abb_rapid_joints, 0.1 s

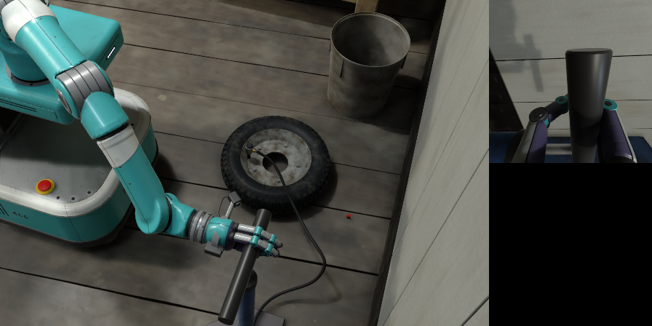R joints 33 82 54 -26 -62 45, 707 -279 536, 100 -1 -2, 2 1 100, 0, tips 0 1 120, 10 10 124, -10 10 124. Torso joints 181. Camera 807 -729 1482, -18 54 -82, 95 32 0
MoveAbsJ [33.4,81.7,54.0,-26.1,-62.0,44.7], vmax, fine, tool0;
g_MoveTo 0.0;
Set_thumb [0.0,0.9,119.5];
Set_index [9.7,9.7,123.9];
Set_middle [-9.7,9.7,124.3];
Set_torso [180.7];

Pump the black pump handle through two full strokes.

MoveAbsJ [33.5,81.8,54.1,-25.3,-63.4,45.4], vmax, fine, tool0;
g_MoveTo 16.4;
Set_thumb [0.0,-19.1,122.5];
Set_index [9.7,19.6,123.9];
Set_middle [-9.7,18.7,124.3];
